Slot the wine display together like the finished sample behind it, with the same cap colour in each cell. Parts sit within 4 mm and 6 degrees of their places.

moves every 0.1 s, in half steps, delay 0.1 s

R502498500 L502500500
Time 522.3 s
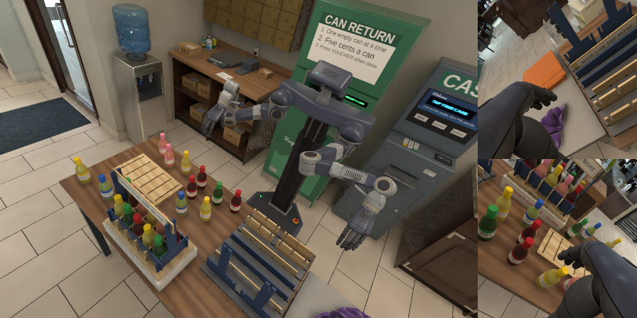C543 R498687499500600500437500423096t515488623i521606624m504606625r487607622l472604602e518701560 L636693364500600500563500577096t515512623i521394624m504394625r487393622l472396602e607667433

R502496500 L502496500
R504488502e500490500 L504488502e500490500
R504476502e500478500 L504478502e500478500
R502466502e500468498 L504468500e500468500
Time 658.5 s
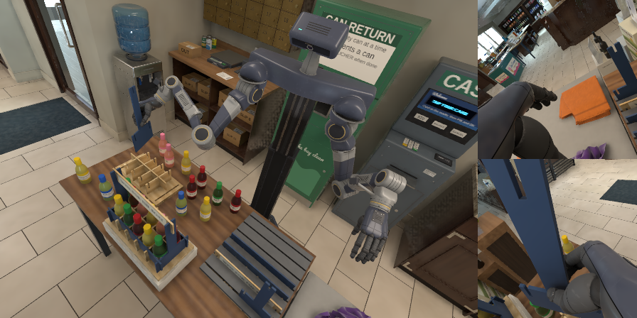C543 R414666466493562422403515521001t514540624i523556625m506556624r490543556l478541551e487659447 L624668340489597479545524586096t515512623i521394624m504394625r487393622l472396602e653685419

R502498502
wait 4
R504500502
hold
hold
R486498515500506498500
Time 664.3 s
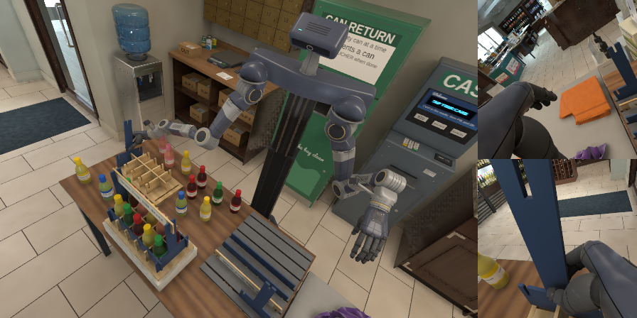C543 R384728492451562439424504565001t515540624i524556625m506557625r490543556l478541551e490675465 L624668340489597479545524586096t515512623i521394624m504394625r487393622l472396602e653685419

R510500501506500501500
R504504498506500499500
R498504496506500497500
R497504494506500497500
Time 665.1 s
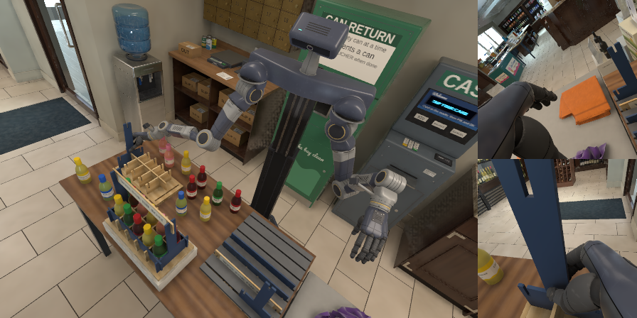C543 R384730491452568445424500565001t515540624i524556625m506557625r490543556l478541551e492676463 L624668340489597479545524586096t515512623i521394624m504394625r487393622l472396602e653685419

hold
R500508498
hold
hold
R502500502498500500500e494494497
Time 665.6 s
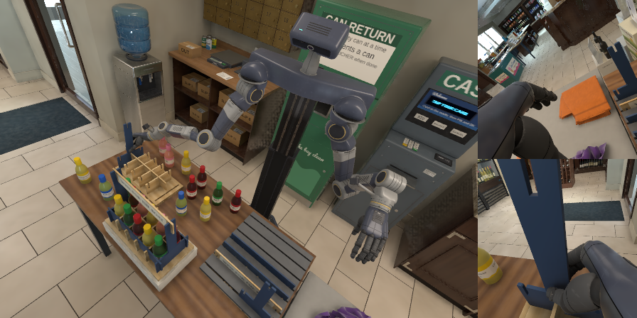C543 R385730491452569446424499565001t516540624i524556625m506557625r490543556l478541551e492676463 L624668340489597479545524586096t515512623i521394624m504394625r487393622l472396602e653685419

R504492504496500500500
R505490511496500500500
R507490513
R505496509502500498500
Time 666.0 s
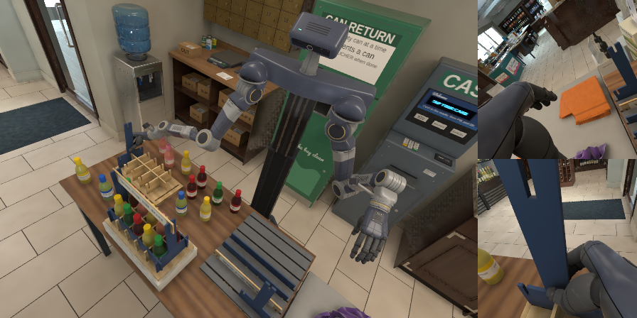C543 R385729491452568444424500565001t515540625i524556625m505557625r490543556l478541551e492675462 L623668340489597479545524586096t515512623i521394624m504394625r487393622l472396602e653685419

R500502498504500496500
R497504494506500497500
R497508492506500497500
R497508494506500499500
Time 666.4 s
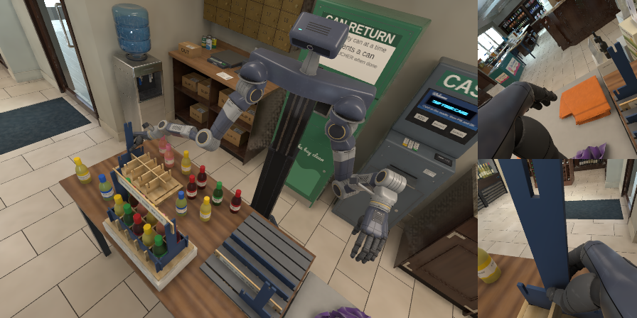C543 R385729492454570446424500565001t515540625i524556625m505557625r490543556l478541551e491674462 L624668340489597479545524586096t515512623i521394624m504394625r487393622l472396602e653685419

R499506494504500498500
R502504498
Rt501513495
R502500500
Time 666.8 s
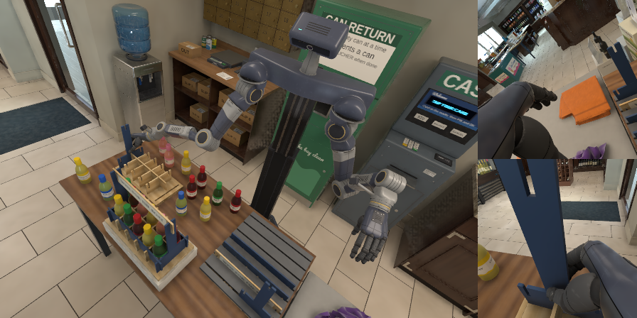C543 R384731490455573449424499565001t515540625i524556625m505557625r490543556l478541551e491674461 L624668340489597479545524586096t515512623i521394624m504394625r487393622l472396602e653685419

hold
Rt500510497i499495499m500495498
Rt500503499i500498499m500498499
Rt500499500i500501500m500501500
R502502500t500498500i500502500m500502500
Rt500497500i500503500m500504500
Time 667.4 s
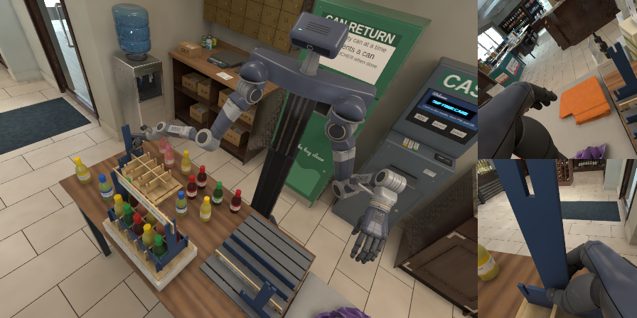C543 R384731490455573449424499565004t515538625i524557625m506558625r490543556l478541551e491674461 L624668340489597479545524586096t515512623i521394624m504394625r487393622l472396602e653685419

Rt500496500i500504500m500504500
Rt500490500i500509500m500508500r500499502l500500503
Rm500505500r500498506l500499503
Ri500504500r500499505l501498506
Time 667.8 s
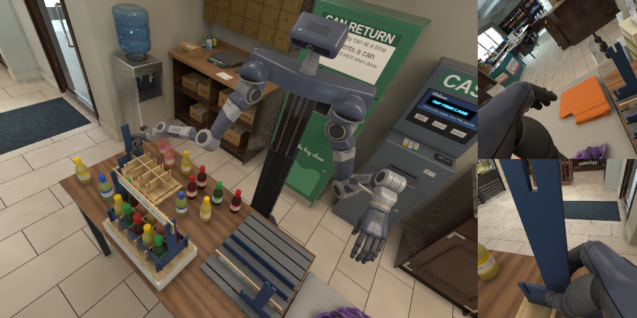C543 R384732490455573449424499565017t515532625i524564625m506564625r490542557l478541552e491674461 L624668340489597479545524586096t515512623i521394624m504394625r487393622l472396602e653685419

Rm501501500r500499503l500499504
Rr500500502l500500503
Rr500500502l500500502
Rr500500502
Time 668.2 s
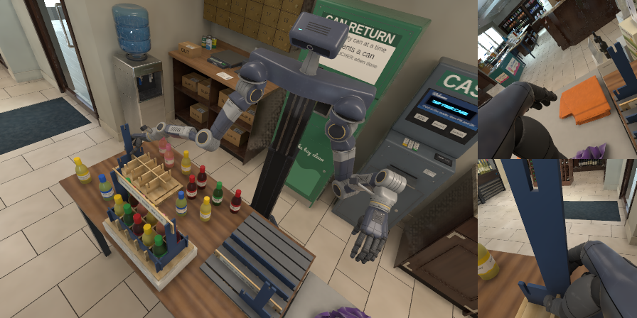C543 R384731490455573449424499565023t515528625i524566625m507566625r490541563l478540557e491674461 L624668340489597479545524586096t515512623i521394624m504394625r487393622l472396602e653685419

Rr500500502
Rr500500502l501500501
R502496504r500500502
R509486511
R518474520l500500501
R527460529
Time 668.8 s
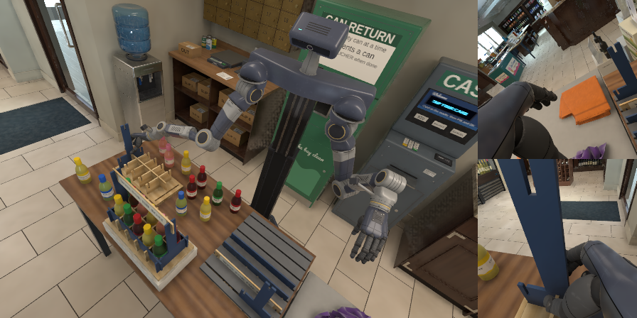C543 R385731491455573449424499565023t515528625i524566625m507566625r490541565l479540559e491674461 L624668340489597479545524586096t515512623i521394624m504394625r487393622l472396602e653685419

R533446536
R537436534
R539432530e508494485
R538430522e504492482
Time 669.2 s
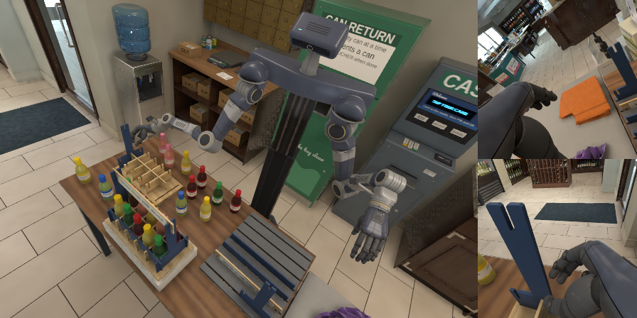C543 R391721497455573449424498565023t515528625i524566625m507566625r490541566l478539560e494675459 L624668340489597479545524586096t515512623i521394624m504394625r487393622l472396602e653685419

R533432515e502492484
R525448513e499494490
R517464508
R510482505
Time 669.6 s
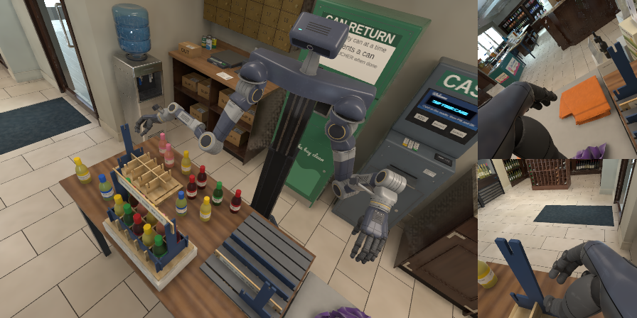C543 R399705502455573449424498565023t515528625i524566625m507566625r490541566l478539560e495673455 L624668340489597479545524586096t515512623i521394624m504394625r487393622l472396602e653685419

hold
hold
hold
hold
R500498502e516522516
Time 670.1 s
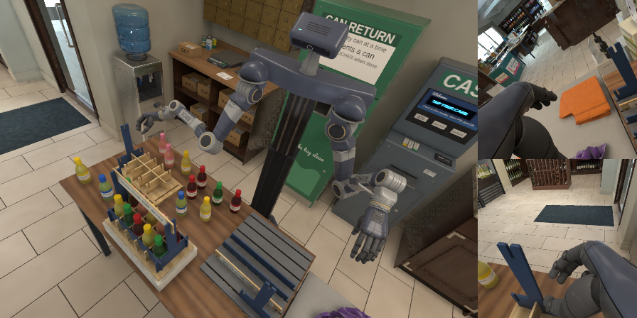C543 R400703502455573449424499565023t515528625i524566625m507566625r490541566l478539560e495673455 L624668340489597479545524586096t515512623i521394624m504394625r487393622l472396602e653685419

Re535542536
Re540546544
Re537540546
Re534536546
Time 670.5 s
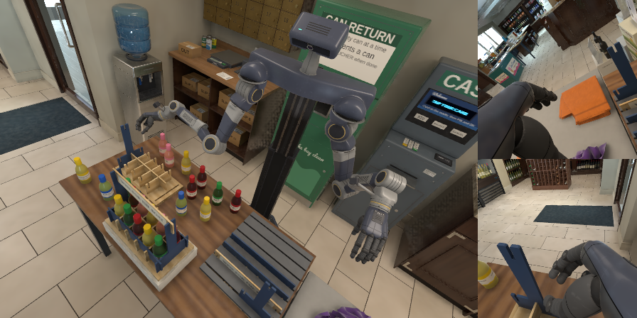C543 R400703502455573449424499565023t515528625i524566625m507566625r490541566l478539560e500680462 L624668340489597479545524586096t515512623i521394624m504394625r487393622l472396602e653685419

Re532530545
Re528526545
Re526522545
Re522518542
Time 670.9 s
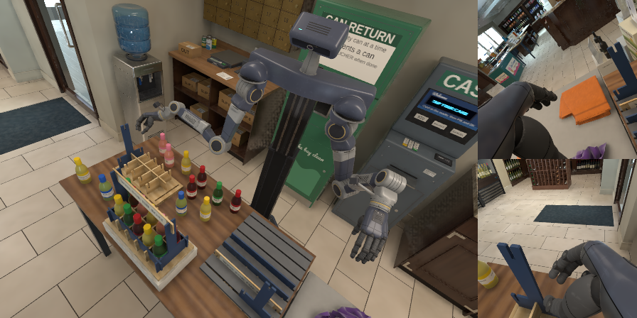C543 R400703502455573449424499565023t515528625i524566625m507566625r490541566l478539560e507687472 L624668340489597479545524586096t515512623i521394624m504394625r487393622l472396602e653685419

Re520514538
Re518512536
Re515510534
Re513508531
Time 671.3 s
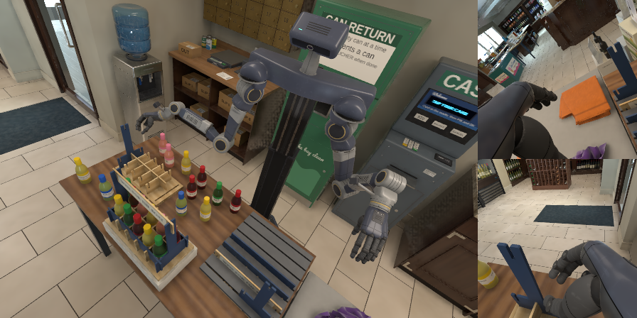C543 R400703502455573449424499565023t515528625i524566625m507566625r490541566l478539560e511690481 L624668340489597479545524586096t515512623i521394624m504394625r487393622l472396602e653685419

Re513506531
Re511504529
hold
hold
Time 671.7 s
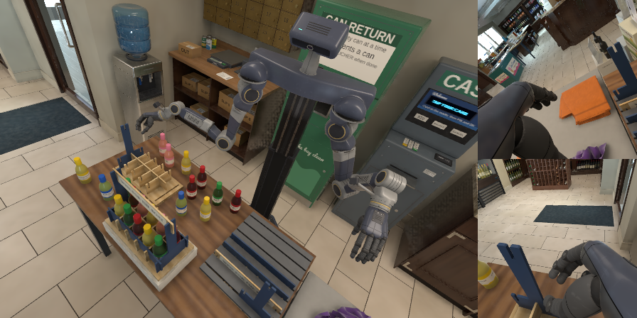C543 R400703502455573449424499565023t515528625i524566625m507566625r490541566l478539560e514691488 L624668340489597479545524586096t515512623i521394624m504394625r487393622l472396602e653685419

R502500500
hold
hold
R502498502
B499505500
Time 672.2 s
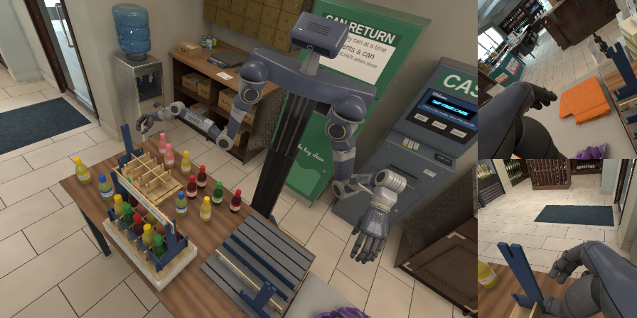C543 R400703502455573449424499565023t515528625i524566625m507566625r490541566l478539560e514692489 L624668340489597479545524586096t515512623i521394624m504394625r487393622l472396602e653685419

B498516500
B496528500
B495538500
R515490495502500502500 B493547500
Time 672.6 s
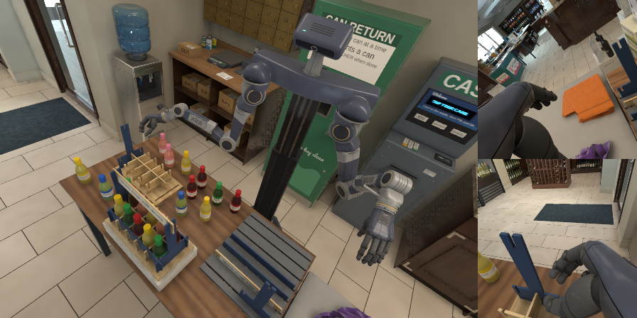C543 R407704500455573449424499565023t515528625i524566625m507566625r490541566l478539560e520692486 L630668337489597478545524586096t515512623i521394624m504394625r487393622l472396602e659685416

B492554500
B492559500
B492560500
B491558499
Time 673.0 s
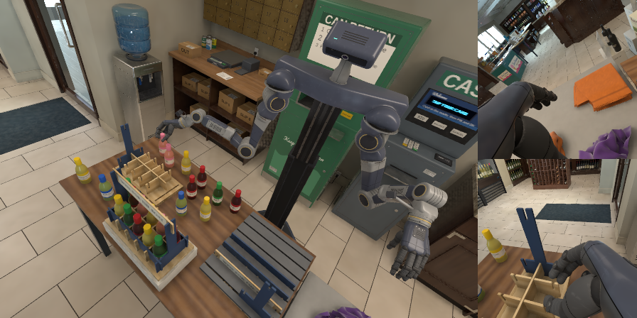C543 R431703490455573449424498565023t515528625i524566625m507566625r490541566l478539560e542692477 L655668328489597479545524586096t515512623i521394624m504394625r487393622l472396602e681685408

B492555499
B493549500
B494541500
B495532500
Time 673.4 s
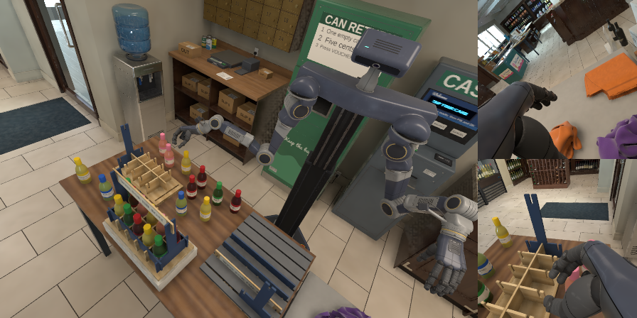C543 R454702481454573449424498565023t515528625i524566625m507566625r490541566l478539560e565692468 L678668319488597479545524586096t515512623i521394624m504394625r487393622l472396602e704685398

B497521500
hold
hold
hold
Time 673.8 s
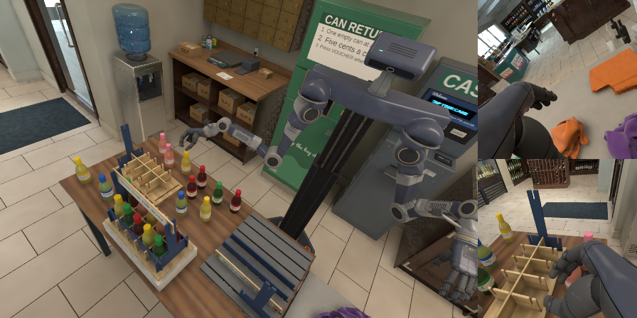C543 R461702478454573449424498565023t515528625i524566625m507566625r490541566l478539560e574692465 L685668316488597479545524586096t515512623i521394624m504394625r487393622l472396602e713685395

hold
hold
hold
hold
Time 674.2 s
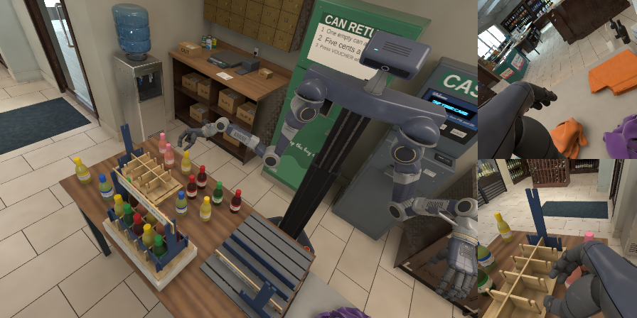C543 R459703479455573449424498565023t515528625i524566625m507566625r490541566l478539560e574692465 L683668316489597479545524586096t515512623i521394624m504394625r487393622l472396602e712685395

hold
hold
hold
R508500483500494500500
